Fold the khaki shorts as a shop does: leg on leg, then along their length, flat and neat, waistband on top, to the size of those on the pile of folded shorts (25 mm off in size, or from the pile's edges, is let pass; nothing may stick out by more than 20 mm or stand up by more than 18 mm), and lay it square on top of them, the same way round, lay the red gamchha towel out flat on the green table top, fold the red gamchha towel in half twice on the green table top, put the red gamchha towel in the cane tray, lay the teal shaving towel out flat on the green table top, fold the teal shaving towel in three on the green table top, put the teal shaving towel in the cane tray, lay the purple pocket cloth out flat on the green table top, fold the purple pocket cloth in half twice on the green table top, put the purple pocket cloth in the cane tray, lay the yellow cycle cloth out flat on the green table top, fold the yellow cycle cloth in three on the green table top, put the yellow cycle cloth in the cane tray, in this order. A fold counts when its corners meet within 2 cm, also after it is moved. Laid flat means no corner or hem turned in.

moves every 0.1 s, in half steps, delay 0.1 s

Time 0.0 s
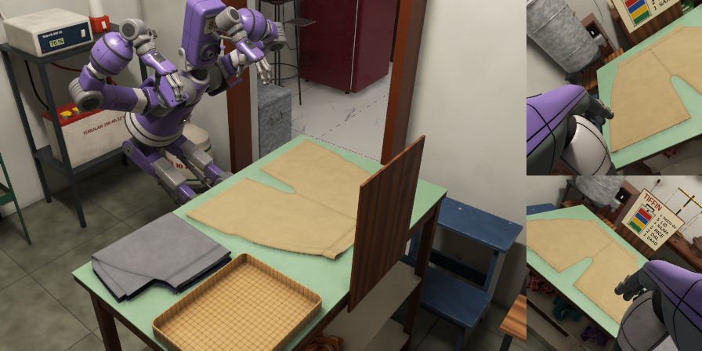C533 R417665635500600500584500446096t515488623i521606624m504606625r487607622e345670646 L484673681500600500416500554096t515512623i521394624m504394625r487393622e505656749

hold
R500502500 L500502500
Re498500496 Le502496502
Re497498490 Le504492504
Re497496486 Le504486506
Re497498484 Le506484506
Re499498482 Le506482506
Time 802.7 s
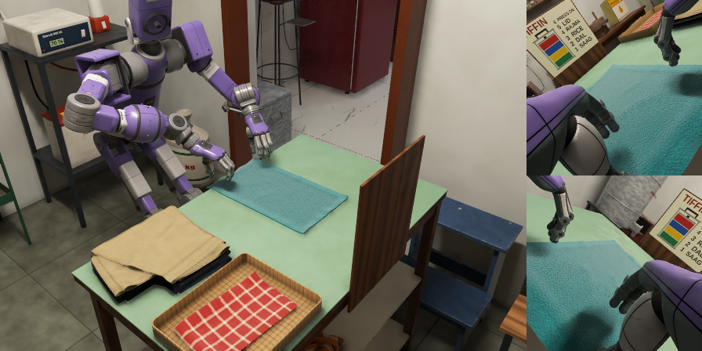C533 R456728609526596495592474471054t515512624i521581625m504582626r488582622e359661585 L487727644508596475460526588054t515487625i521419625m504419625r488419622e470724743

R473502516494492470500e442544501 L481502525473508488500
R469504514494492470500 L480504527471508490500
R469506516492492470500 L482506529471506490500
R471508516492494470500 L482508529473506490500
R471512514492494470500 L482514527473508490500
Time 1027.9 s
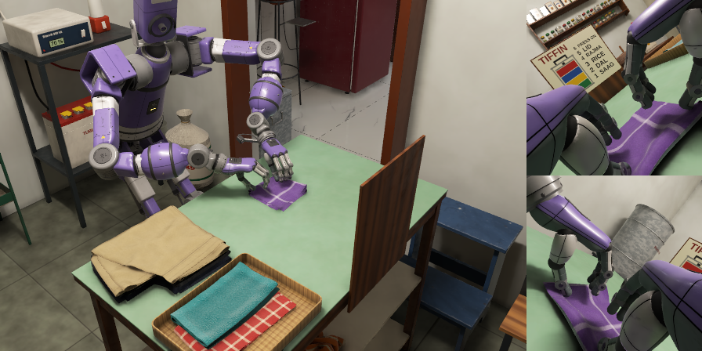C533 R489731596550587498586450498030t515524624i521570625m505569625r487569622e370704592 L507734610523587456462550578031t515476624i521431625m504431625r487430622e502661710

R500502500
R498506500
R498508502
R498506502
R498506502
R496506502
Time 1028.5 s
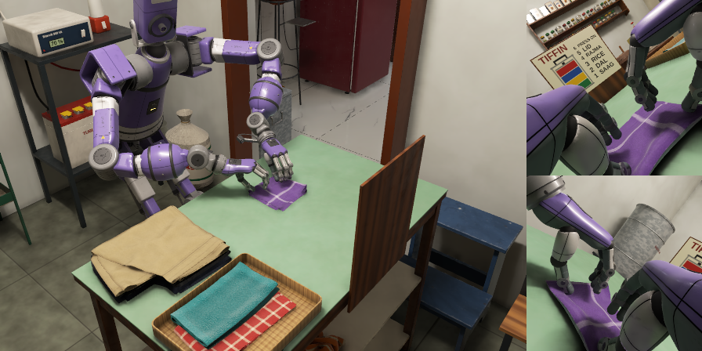C533 R489732597550587498587450498030t515525624i521570625m505569625r487569622e370705593 L507734610523587456462550578031t515476624i521431625m504431625r487430622e502661710

R494504504
R494502504
R494502504
R496500504
R496500504
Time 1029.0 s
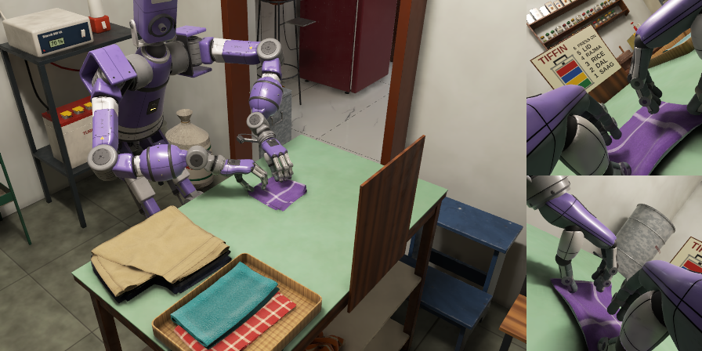C533 R488733598550587498587450498030t515525624i521570625m505569625r487569622e368706593 L507734610523587456462550578031t515476624i521431625m504431625r487430622e502661710

hold
R500500500
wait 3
R498500502
R496500504
R494500504
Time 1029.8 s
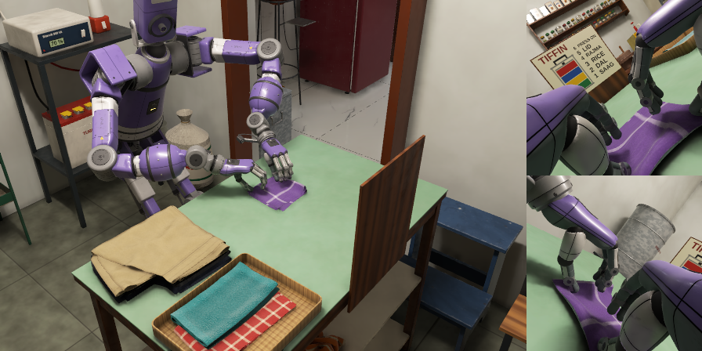C533 R487733598550587498586450498030t515525624i521570625m505569625r487569622e368706593 L507734610523587456462550578031t515476624i521431625m504431625r487430622e502661710

R494500502
hold
R498500500
hold
hold
R500490500
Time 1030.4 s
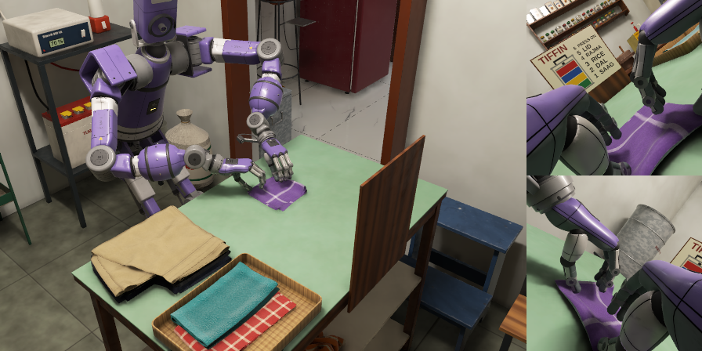C533 R486733599550587498586450498030t515525624i521570625m505569625r487569622e367706593 L507734610523587456462550578031t515476624i521431625m504431625r487430622e502661710

R500478500
R500470496500500502500
R501470490500502504500
R501472476501504510500
R498478466501506514500
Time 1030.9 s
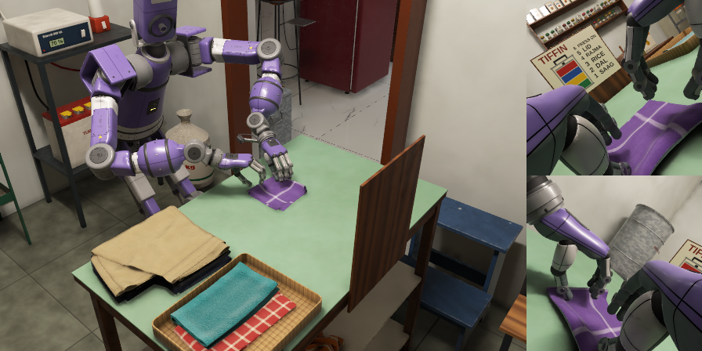C533 R486726597547588498588453496030t515525624i521570625m505569625r487569622e368703591 L507734610523587456462550578031t515476624i521431625m504431625r487430622e502661710

R495484454501506516500
R497488448501506516500
R503492450501504516500
R509496453501502514500
R514498459501500512500
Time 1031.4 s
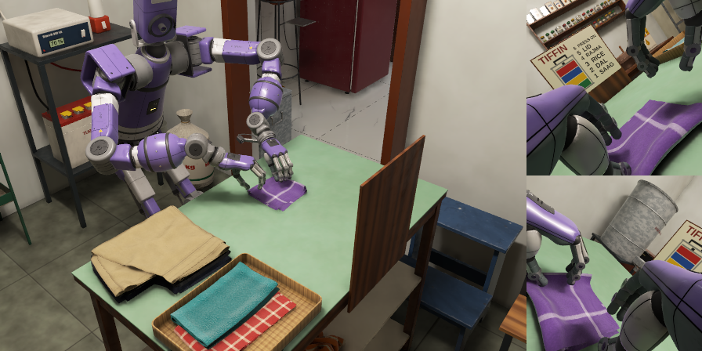C533 R486724584534594497594466492030t515525624i521570625m505569625r487569622e373695587 L507734610523587456462550578031t515476624i521431625m504431625r487430622e502661710

R518498459501498510500
R523500457501498510500
R526504460501498510500
R522504469500498508500
R519502477500498506500
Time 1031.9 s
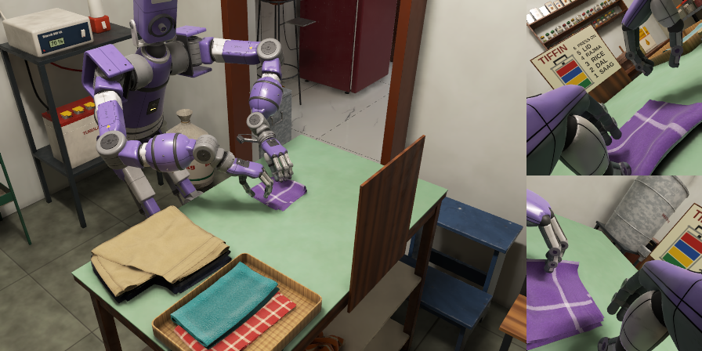C533 R491724574526597499596474494030t515525624i521570625m505569625r487569622e382690588 L507734610523587456462550578031t515476624i521431625m504431625r487430622e502661710

hold
R504500498
hold
hold
R508500504500498498500
R517502511500494496500
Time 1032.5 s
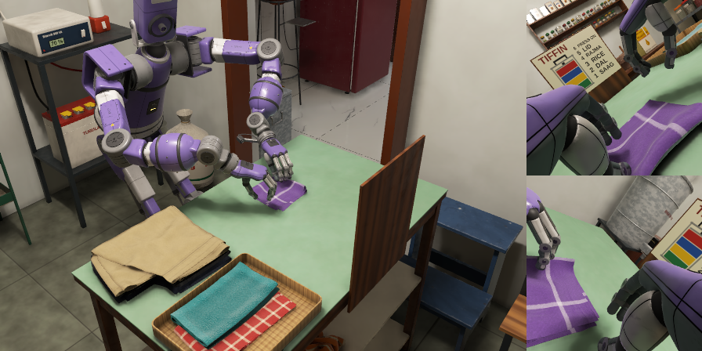C533 R493724573525597499597475495030t515525624i521570625m505569625r487569622e385690588 L507734610523587456462550578031t515476624i521431625m504431625r487430622e502661710

R527504518500490492500
R533504522499488488500e521506511
R535506522501488486500
R533508522501488488500
R529512520501486488500
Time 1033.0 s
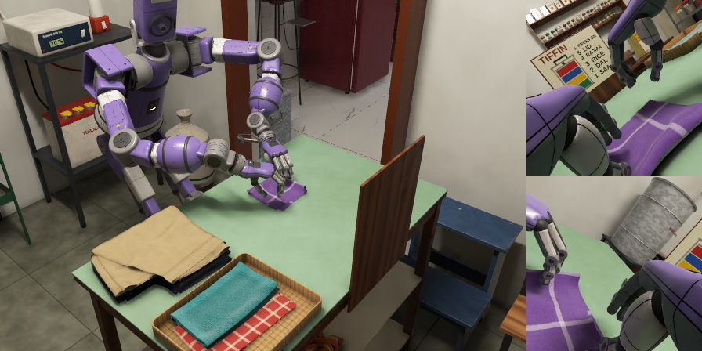C533 R501726578534594502594466504030t515525624i521570625m505569625r487569622e390692591 L507734610523587456462550578031t515476624i521431625m504431625r487430622e502661710

R527510520501486486500
R521512519501486486500
R517516517501486488500
R515524517501486488500
R513530515501488486500
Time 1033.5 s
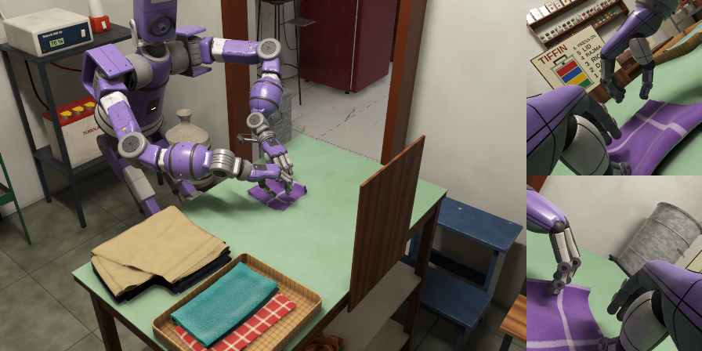C533 R507729583544589508588455516030t515525624i521570625m505569625r487569622e395697596 L507734610523587456462550578031t515476624i521431625m504431625r487430622e502661710

R509530512501490488500
R506524508502492492500
R502514504
R500504502500498498500
hold
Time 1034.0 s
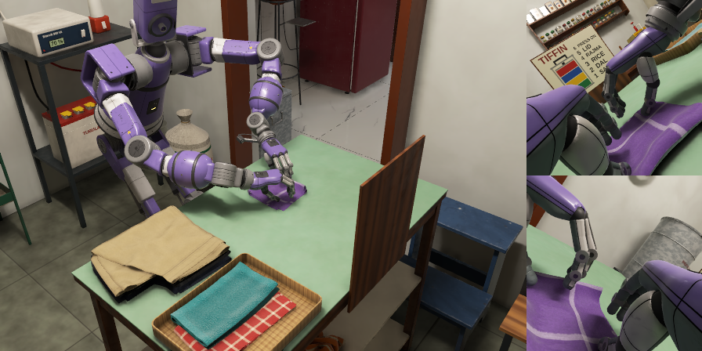C533 R508734585549586512584450520029t515525624i521570625m505569625r487569622e398701600 L507734610523587456462550578031t515476624i521431625m504431625r487430622e502661710

hold
R494502500500504500500 L506500500500504500500
R486500501500508500500t500498501 L510500501500508500500e505512520
R476500505500514502500 L512500503500512500500e508520528
R469502510500518502500e442504473 L514502503500516500500
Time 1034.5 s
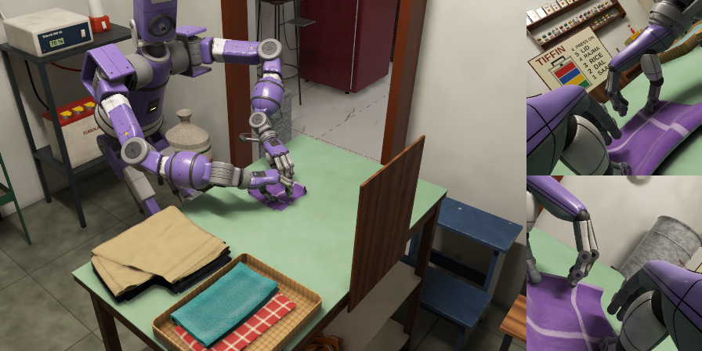C533 R506734585549587509585450516029t515525624i521570625m505569625r487569622e392703598 L508734610520587454466550580031t515476624i521431625m504431625r487430622e503663713

R465502514500516500500e440500476 L512502503500518500500
R467500518500516498500t501496501 L510500503500516500500
R469502522502514500500t501497500 L506502502500514500500
R467502522502514500500 L504500502500514500500
R469502522500512500500 L502500502500514500500
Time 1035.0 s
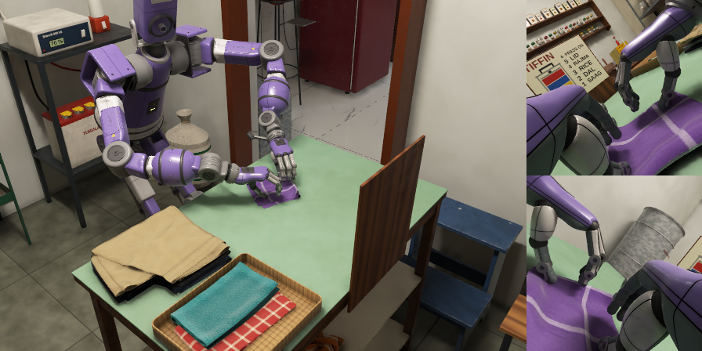C533 R497734590550586502586450504029t515525624i521570625m505569625r487569622e379704594 L510734611514587452477550584030t515476624i521431625m504431625r487430622e503665717

R471502524500512500500 L500500502500514500500
R471502524500514500500t501496501 L500500500498512500500t499500500
R473502526502514500500 L498500500498512500500
R473502524500512500500 L496500500500512500500
R473502526500512500500 L496500500500512500500
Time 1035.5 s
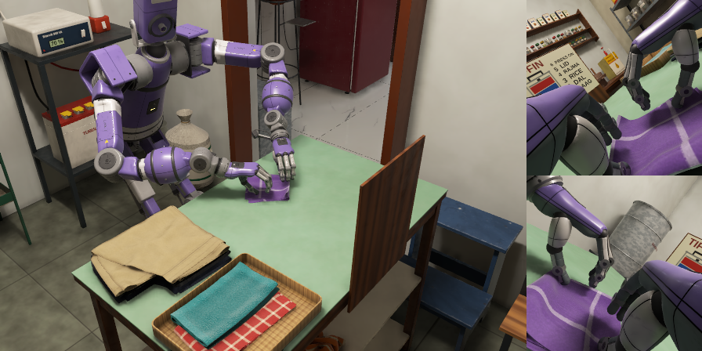C533 R490734596551586496586449494030t515525625i521570625m505569625r487569622e371713598 L509734611508587451487550586030t515475624i521431625m504431625r487430622e504669721

R473502526500512500500t500496500 L494500498500512500500
R476502528500512502500 L490502501500512500500
R476504528500510502500 L490500499500512500500
R478502527500510500500 L490500499500512502500
R478502529500512500500 L488500499500510500500
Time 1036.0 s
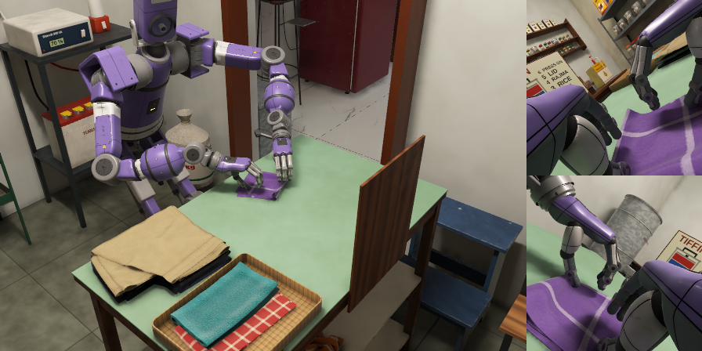C533 R483734603550586491585449485030t515524624i521570625m505569625r487569622e366720605 L507734610503587450496550587030t515475624i521431625m504431625r487430622e503673722

R478502529500512500500 L486500501500510500500
R478502529500512500500 L486500501500512500500
R478502529500512500500t500497501 L484500501500512500500
R478502529500512500500 L480502505500512500500
R477502525500512500500 L479500509500512500500
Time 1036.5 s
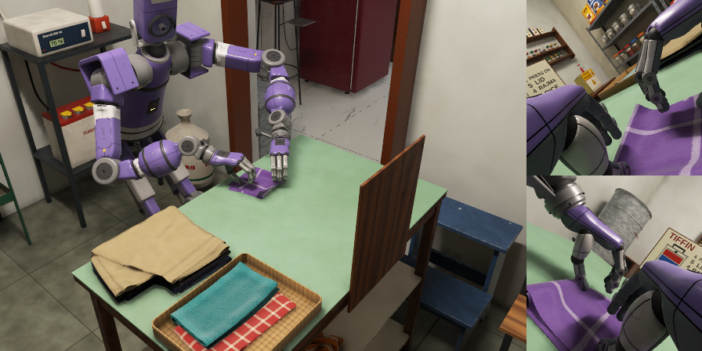C533 R478734610549586486583449476030t515524624i521570625m505569625r487569622e363727614 L503734611498587450505550587030t515475624i521431625m504431625r487430622e503676724

R479502521500510500500e489514523 L483500509500510502500
R485502517500506502500 L486500507500508500500t501501500
R492502508500504502500
hold
L500500500
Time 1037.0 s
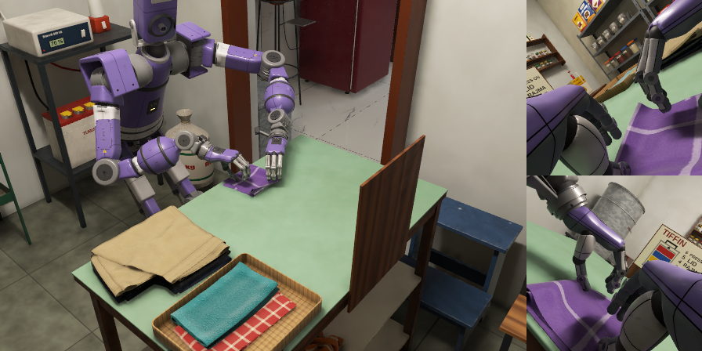C533 R474734613547586483581450471030t515524625i521570625m505569625r487569622e361730617 L500734613495587450510550586030t515476624i521431625m504431625r487430622e503678726

hold
L500498500
R502492502 L500488500
R500484502500498500500 L500476500
R500478500500494498500 L498468502498496500500
R498482496500488500500t500502500 L492466504498490500500
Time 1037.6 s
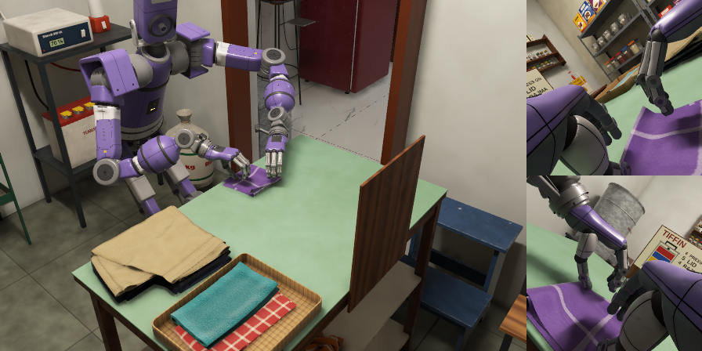C533 R474731613548586484582450473033t515521625i521570625m505569625r487569622e362729616 L500730613496587450509550586030t515476624i521431625m504431625r487430622e504674726

R491488490500480500500 L481470513496482500500
R485494487500474500500 L467476524496476500500e504426502
R479496485500472500500 L458484537496474500500e500432502
R479498485502472500500 L454486543496474500500e499456510
R481496485502474500500 L454490543496474498500e499486514
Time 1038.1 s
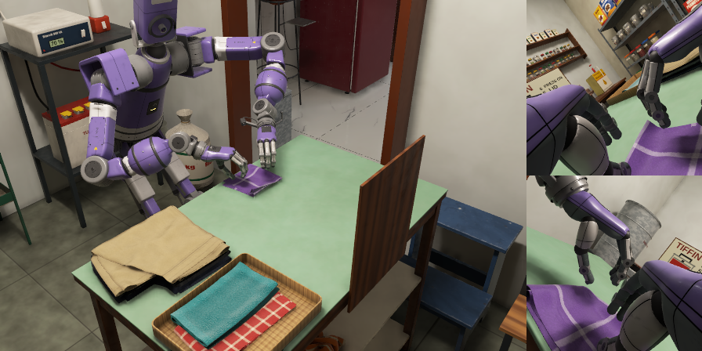C533 R471729611550586494586450491031t515524625i521570625m505569625r487569622e354719604 L492723620506584447492554584030t515476624i521431625m504431625r487430622e504658728

R485502491500476500500 L456500539498476496500e501512514
R488502493500478500500 L452502535498478494500e500526506
R490502495500480500500 L448502529498480492500e502532498
R492502494500480500500 L446504527497480490500e499544486
R492504496502480500500 L445506523499480490500
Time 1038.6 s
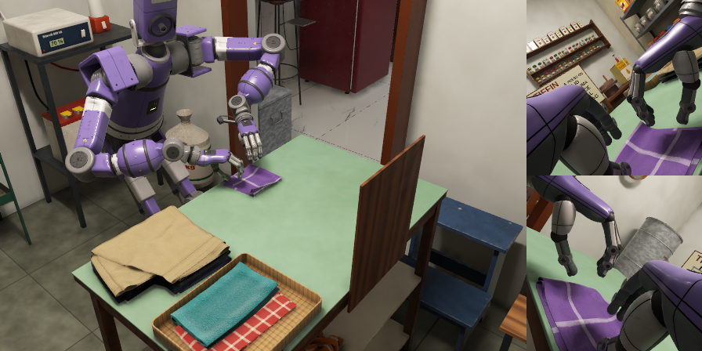C533 R467730610550586504586450508031t515524625i521570625m505569625r487569622e349707595 L480724629521582447478557580030t515476624i521431625m504431625r487430622e504665729

R494506496502480500500 L445508517499480490500
R494506498500482500500 L449508511499480488500
R496506498500484500500 L456510503499480488500
R498506498500486500500 L462514494499480488500e479542419
R498508500500490500500 L467526486499478486500e469550412
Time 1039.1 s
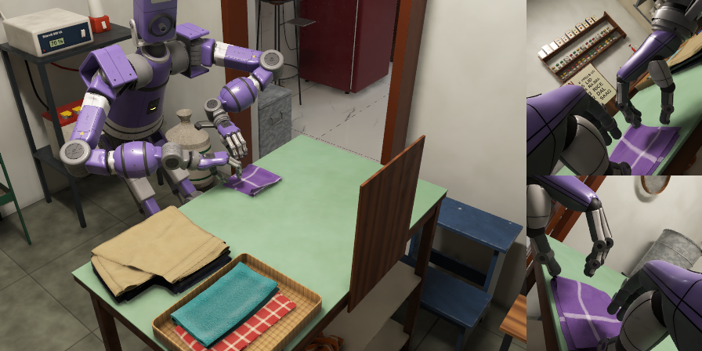C533 R466731609549586512584449521031t515524625i521570625m505569625r487569622e349699590 L468726631538579452470560575030t515476624i521431625m504431625r487430622e501676713

R498508502500492500500 L467540480501478484500e459560410
R500510502500494500500 L471546482501480486500
R500512500500496500500 L481546485501486490500e461560458
R500514500 L493540490500492494500e477550489
R500514502e502498498 L500532494e488536507
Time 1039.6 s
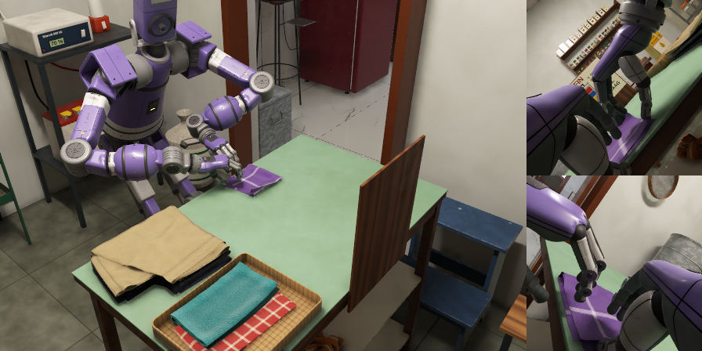C533 R466734609549586514583449525030t515524625i521570625m505569625r487569622e350699590 L462737627552575459466563570030t515476624i521431625m504431625r487430622e492691698

L502516498500500500500
Rt500498500 L502506500
hold
Rt500497500
Rt500496500
R500500502
R500496502t500495501 L500502500
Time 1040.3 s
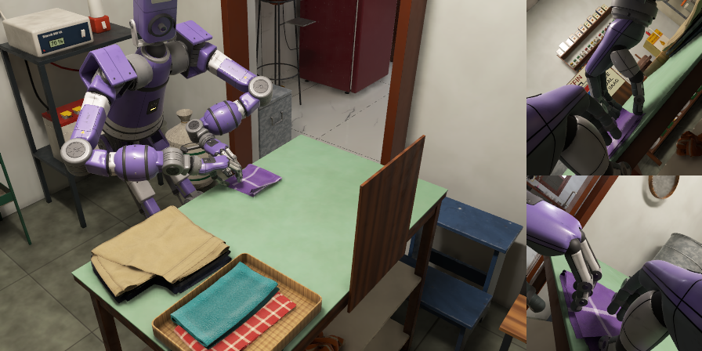C533 R466734609549586514583449525028t515526624i521570625m505569625r487569622e350698589 L463739627552575459466563570030t515476624i521431625m504431625r487430622e491693699

R500494502
R500496502 L500504498
R500498506
R500500508t500501500
Rt500502500 L502502500
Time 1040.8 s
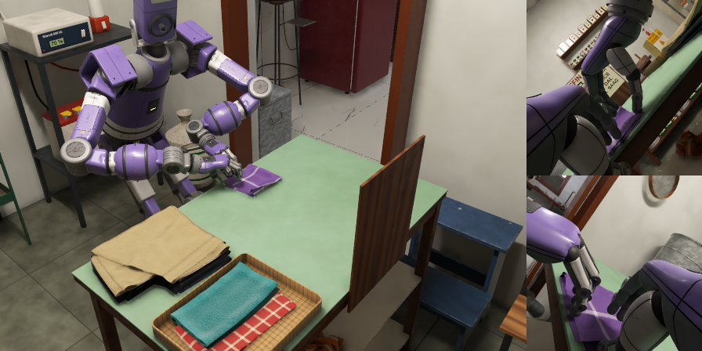C533 R466733610549586514583449525033t515522625i521570625m505569625r487569622e350698589 L463739627552575459466563570030t515476624i521431625m504431625r487430622e491693699

R500504502 L502504500
R500506500 L502508500
R500510500 L500508500
L500506500
Rt500499500
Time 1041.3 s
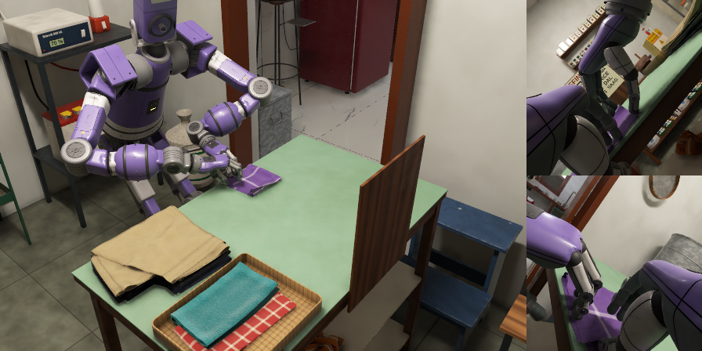C533 R466734611549586514583449525028t515526624i521570625m505569625r487569622e350698590 L463740627552575459466563570031t515476624i521430625m504431625r487430622e491694700

Rt500497500
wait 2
Rt501496501
R500504502t501495501 L500502498i500502500
L502502496
R498504502t501495501 L502502494
R496504504t501494501 L502502494
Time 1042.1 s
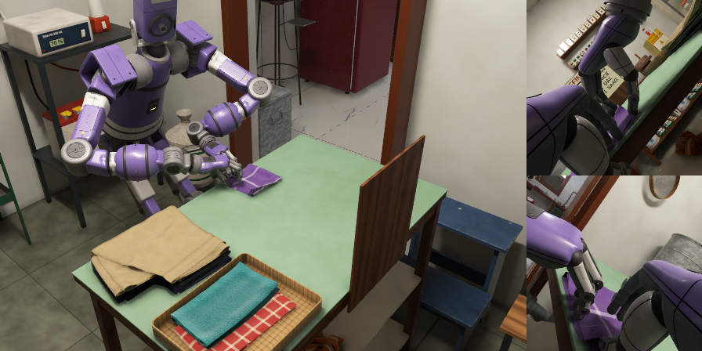C533 R466734611549586514583449525028t515526624i521570625m505569625r487569622e350699590 L463741627552574459466563570031t515476624i521430625m504431625r487430622e491694699

L502502494i500502500
Rt501494501 L502502494
R498506502t501494501 L502502494i500502500
Rt501493501 L502502494
hold
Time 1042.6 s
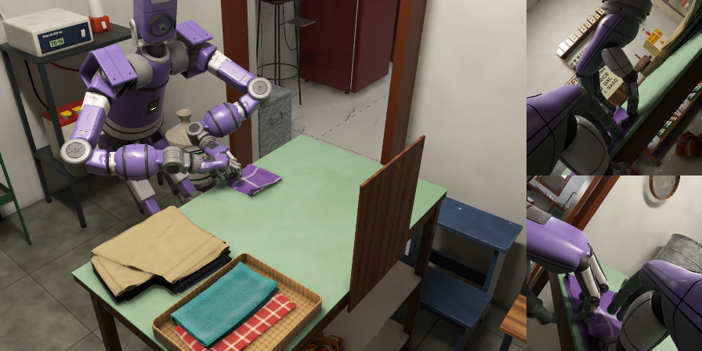C533 R465734611549586514583449525029t515526624i521570625m505569625r487569622e349699590 L463740625552574459466563570030t515476624i521431626m504431625r487430622e491694699

R498506502
hold
Rt502492501
hold
R498504500
R498500498t502492501
R498494496t502492501
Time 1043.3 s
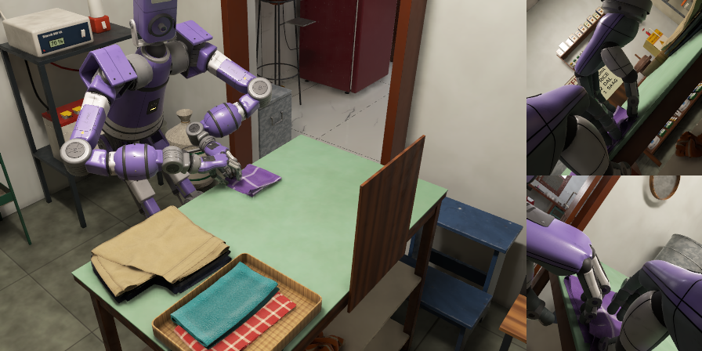C533 R465734612549586514583449525030t516524624i521570625m505569625r487569622e349698590 L463740625552574459466563570030t515476624i521431626m504431625r487430622e491694699

R500486494
R502480492t500495501
R503482490t499502500
R503486490t499506500 Li501501500
R504492494t499506499
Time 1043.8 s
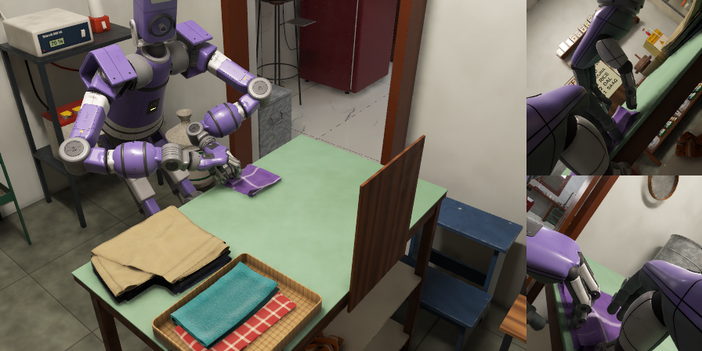C533 R465730610549586514583449525035t516520625i521570625m505569625r487569622e349697589 L463740625552574459466563570030t515476624i521431626m504431625r487430622e491694699

hold
hold
hold
R502500500 L500494498i500502499
R502498498500502500500 L500484500
R504496498500504500500 L504470504500502504500
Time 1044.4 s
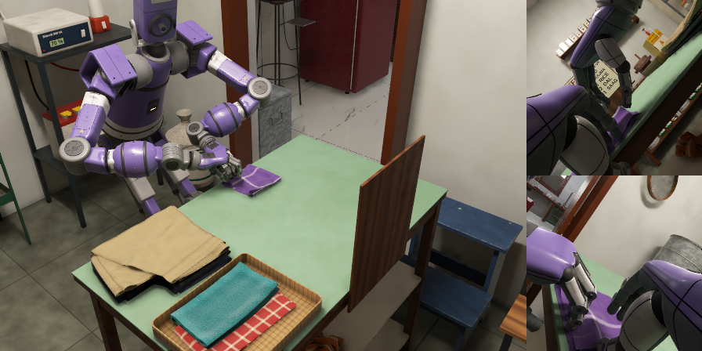C533 R466730609549586514583449524031t515524624i521570625m505569625r487569622e350697589 L463739625552575459466563570030t515476624i521432625m504431625r487430622e491694699

R506496500500506500500 L507464510500506506500i500499500e521468519
R506498502500508500500 L511462519501510510500e530458534
R506500502500508500500 L516462529501512512500e535456550
R506500502500508500500 L518466533501512512500e536460564
R506498502500510500500 L518472531499514512500e530460566
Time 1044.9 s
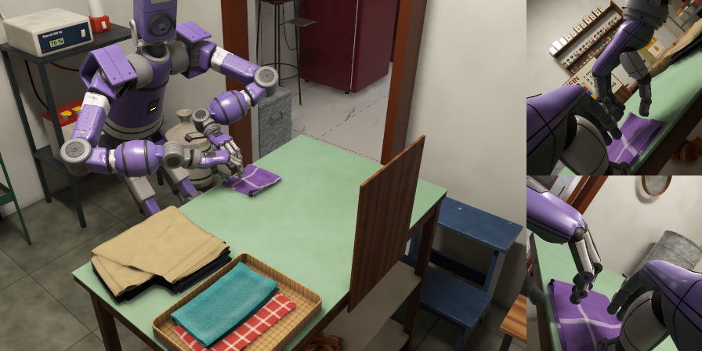C533 R467729609549586511584449519031t515524624i521570625m505569625r487569622e350699590 L466730630542579455467559573030t515476624i521432625m504431625r487430622e498684709

R508500504500512500500 L521478517501516514500
R508502506500514500500e507524514 L526484502503518514500
R510502505500516500500 L535486486505520514500
R512500507500518500500 L543490477505520516500
R512502507500518500500 L546492473505520516500
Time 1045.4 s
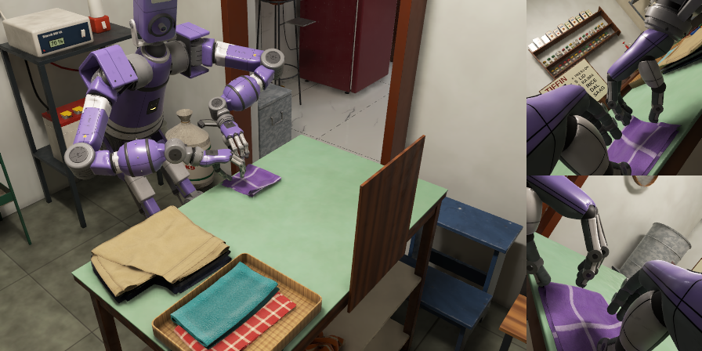C533 R470729610550586504586450508031t515524624i521570625m505569625r487569622e352706594 L473726630525584452472553580030t515476624i521432625m504431625r487430622e504672724

R512502507500518500500 L545496475505518514500e506464534
R512502507500520500500 L539506480503516510500e503476522
R512504507500522500500 L533516484500512504500
R510502505500518500500 L525522488500508500500
R508502506500512500500 L518522493500504500500
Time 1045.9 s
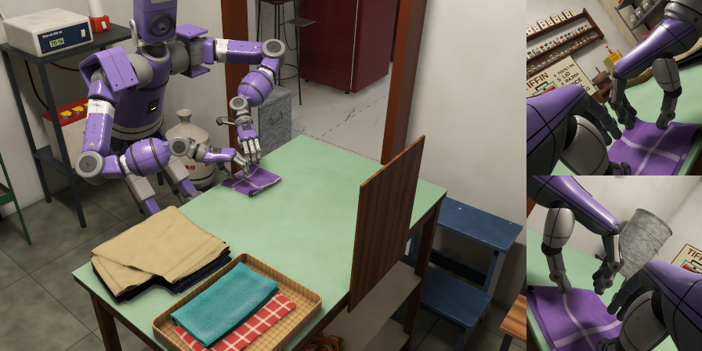C533 R473730612550586496586450493031t515524624i521570625m505569625r487569622e356716601 L482728625513587452479550584030t515476624i521432625m504431625r487430622e504668729

hold
L502506498
hold
L500500500500502500500
hold
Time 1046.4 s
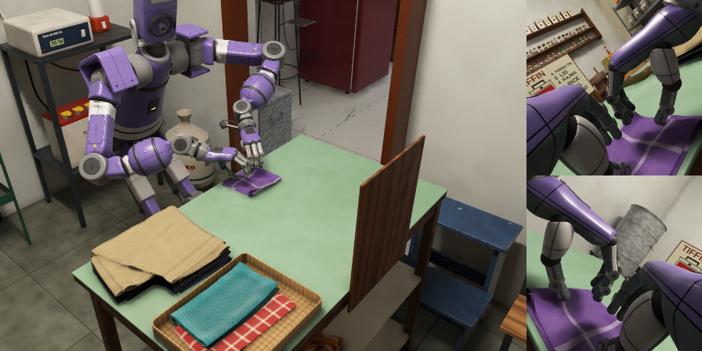C533 R474730612550586495586450491031t515524624i521570625m505569625r487569622e357718603 L483730624512587452480550584030t515476624i521432625m504431625r487430622e504670729

hold
R500504500 L500504500
R500510500 L500510500
R500516500 L500514498
R500518500 L502516498
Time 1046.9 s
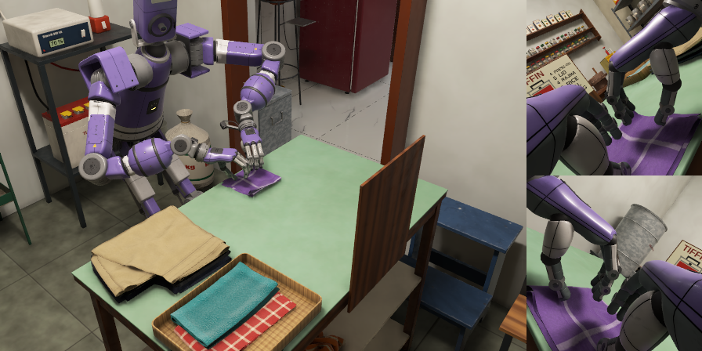C533 R474732612550586495586450491031t515524624i521570625m505569625r487569622e356718603 L483731624512587452480550584030t515476624i521432625m504431625r487430622e504671729

R500516500 L502516498
R500512500 L500512500
L500506500
hold
hold
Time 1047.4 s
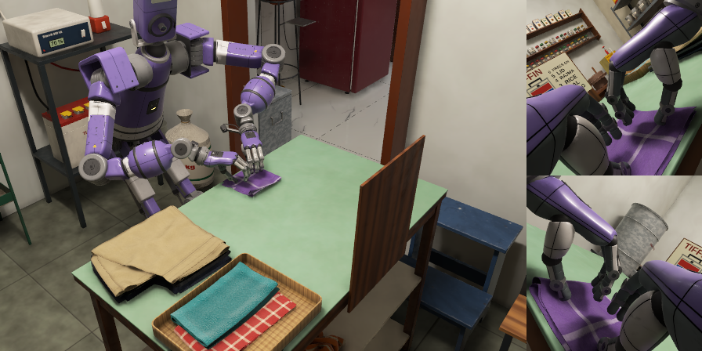C533 R473734612550586495586450491030t515525624i521570625m505569625r487569622e356719604 L483734624512587452480550584030t515476624i521432625m504431625r487430622e504673729

hold
R496502502t499499501 L496500502
R494502506 L494500504
R489502511 L490500509
R487502515 L487500513
R483502515t500497500 L485500515e500498504
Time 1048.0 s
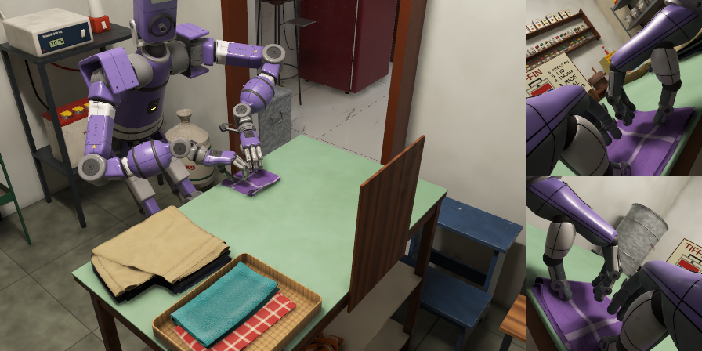C533 R472734614550586495586450491028t514527624i521570625m505569625r487569622e354719605 L481734626512587452480550584030t515476624i521432625m504431625r487430622e504673730

R485500515 L485500515
R485502515t501496501 L487500513
R485500515t501495501 L487500513
R487502513 L489500511
R491502511 L490500507
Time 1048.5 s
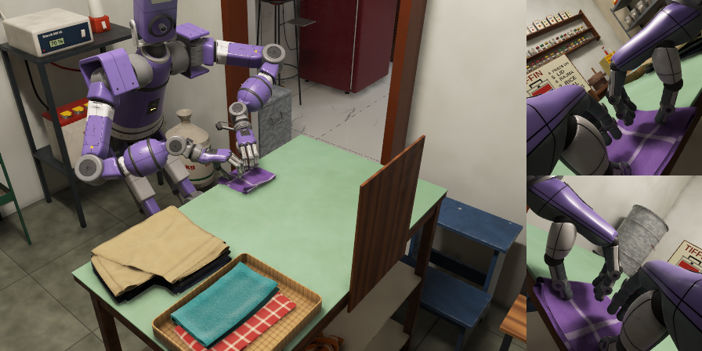C533 R468734618550586495586450491029t514526624i521570625m505569625r487569622e351721606 L478734629512587452480550584030t515476624i521432625m504431625r487430622e504673732

Rt501495500 L496502502
hold
Rt502494500 L500500500
hold
R500500500 L500498500
R500492500t501495501 L500490500
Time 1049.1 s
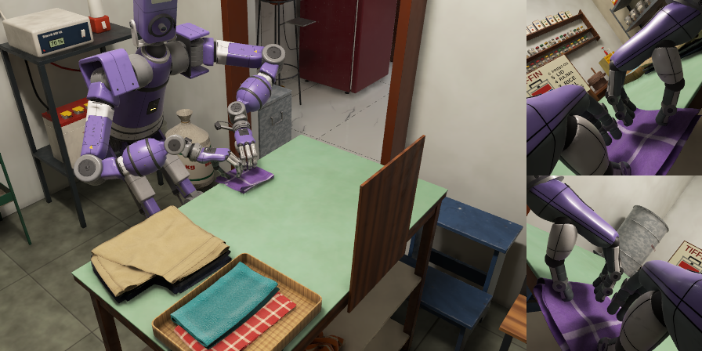C533 R467734618550586495586450491031t516524624i521570625m505569625r487569622e351721607 L477734630512587452480550584030t515476624i521432625m504431625r487430622e504674732

R500484500 L500482500
R500476500t500497501e505490490 L500476500
R500476500t499502500e505488488 L500478500
R500486500t499504500 L500486500
hold
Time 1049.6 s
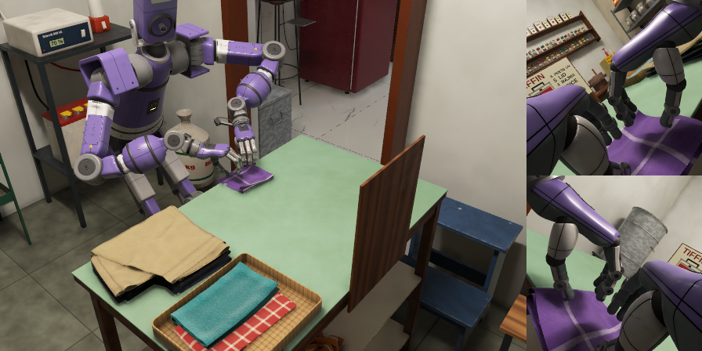C533 R467729618550586495586450491033t515521625i521570625m505569625r487569622e352719605 L477729630512587452480550584030t515476624i521432625m504431625r487430622e504670733

hold
hold
R490496503500502496500t500498500i500503501m499503500r500504500 L495498510496500498500t500504501i500496501m500496500r500496500
R478494507500502492500t500492500i500508501m499509500r500509500 L491494521492500498500t500509501i500490501m500491500r500490500
R465494512497500486500t500490500i500510500m500510500r500511500 L484494533486500497500t500510500i500489500m500490500r500489500e494520536
R459496516497500482500m500508500 L480496539482500495500e493524543
